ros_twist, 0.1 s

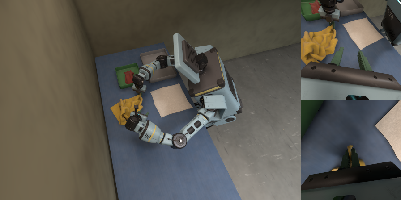R 600 -26 814, -1 1 -100, -97 24 1, 6. L 544 270 1004, -26 -72 -64, -94 34 1, 44. Base. Camera 430 939 2179, 5 -55 -83, -100 -3 -4

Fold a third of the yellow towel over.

right_twist: {linear: {x: -0.006, y: -0.020, z: 0.153}, angular: {x: -0.01, y: -0.04, z: 0.04}}
right_gripper: {position: 0.007}
left_twist: {linear: {x: 0.000, y: 0.000, z: 0.000}, angular: {x: 0.00, y: 0.00, z: 0.00}}
left_gripper: {position: 0.044}
cmd_vel: {linear: {x: 0.000, y: 0.000}, angular: {z: 0.00}}
